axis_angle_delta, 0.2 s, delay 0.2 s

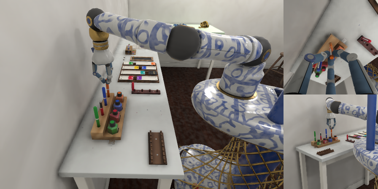R 598 213 131, -1 -2 -100, -84 -54 2, 7, tips 0 -10 146, 12 6 146, -10 6 146. Base. Camera 193 695 471, 35 -75 -56, -90 -43 2

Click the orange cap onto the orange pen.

position: 0.0 0.0 0.3; gripper: 0.0; thumb: 0.1 0.9 -0.5; index: -1.4 -0.8 -0.9; middle: 1.3 -0.5 -0.7
base: 0.0 0.0 0.0
